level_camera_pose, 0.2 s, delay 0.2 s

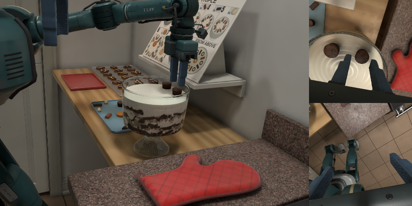R -171 92 582, 0 100 1, 10 1 -99, 110. L 85 255 894, 0 100 0, 43 0 -90, 36. Camera 487, 2 35 94, 100 -7 0
R457523395500600501510501401110 L521564473500600500543500410036

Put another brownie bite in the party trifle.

R457523396 L518557487502600501542500409040
